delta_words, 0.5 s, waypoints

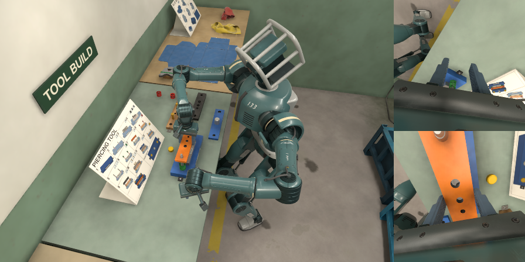R -67 996 843, 0 100 0, -97 0 22, 56. L -31 980 540, -6 97 25, -98 0 -21, 42. Base. Camera 1122, -1 74 67, 100 2 0

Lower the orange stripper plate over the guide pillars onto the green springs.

R right 1 down 42 tipaway 0 close 10 L right 0 B500500500
